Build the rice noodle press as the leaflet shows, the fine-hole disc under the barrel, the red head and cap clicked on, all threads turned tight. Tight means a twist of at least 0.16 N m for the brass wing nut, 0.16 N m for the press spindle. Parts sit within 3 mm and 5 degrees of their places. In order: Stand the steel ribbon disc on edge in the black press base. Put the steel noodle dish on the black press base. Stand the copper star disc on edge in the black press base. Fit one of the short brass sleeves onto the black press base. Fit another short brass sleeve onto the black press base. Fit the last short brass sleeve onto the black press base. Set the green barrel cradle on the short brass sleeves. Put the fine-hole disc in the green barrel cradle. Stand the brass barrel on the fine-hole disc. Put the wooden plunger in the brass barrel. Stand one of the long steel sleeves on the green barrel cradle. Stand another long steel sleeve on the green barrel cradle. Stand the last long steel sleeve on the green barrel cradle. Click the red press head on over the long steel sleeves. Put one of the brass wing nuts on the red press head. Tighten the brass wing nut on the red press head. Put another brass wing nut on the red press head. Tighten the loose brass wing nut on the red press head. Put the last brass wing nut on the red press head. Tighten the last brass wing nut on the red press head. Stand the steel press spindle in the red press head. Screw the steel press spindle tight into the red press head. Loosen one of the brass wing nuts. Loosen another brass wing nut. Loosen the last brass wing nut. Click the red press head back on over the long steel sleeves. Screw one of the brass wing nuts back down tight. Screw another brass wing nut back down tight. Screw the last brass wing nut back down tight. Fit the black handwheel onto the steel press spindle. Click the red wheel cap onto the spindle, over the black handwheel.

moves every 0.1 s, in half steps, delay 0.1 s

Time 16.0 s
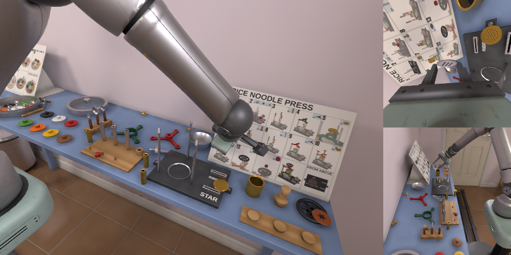C530 R536585377518571568459568439049e455490324

R496496488480434432500
R496500488479432431500
R494500487477432430500
R494500487477434430500
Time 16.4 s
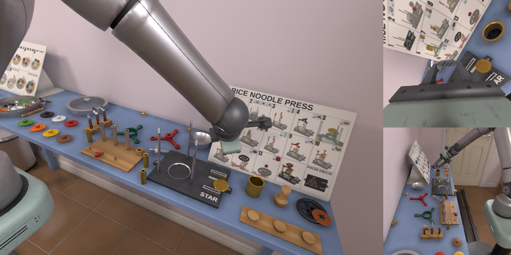C530 R535584374522572566531559426049e452488319

R496500488476434432500
R496502488478438435500
R496506488479444443500e499504460
R496530491484460457500e513516463
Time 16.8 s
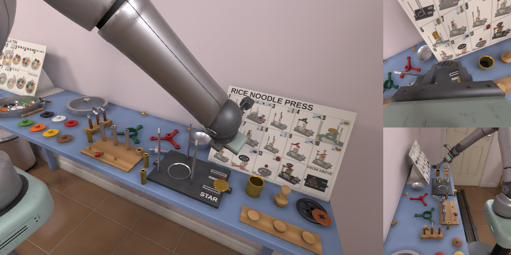C530 R534584371526571565583518447049e451487312

R498558496491476476500e529532468
R500582500496490491500
R501592498
R500580500
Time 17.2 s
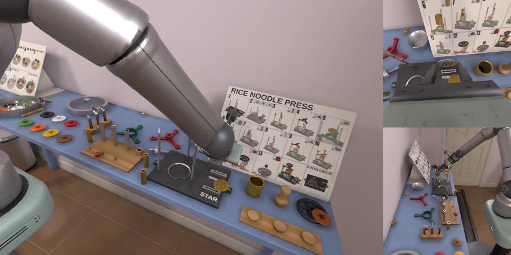C530 R534598370527571565592501461049e457493305

R500556500500500500500
R498528499
R500510500
hold
